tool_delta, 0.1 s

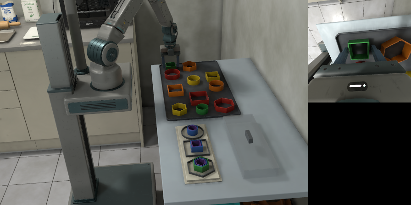R 41 922 1904, 0 100 -1, 100 0 5, 70. Base. Camera 949, -3 52 85, 100 6 0

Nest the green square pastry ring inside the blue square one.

R500499499500500500482 B500500500
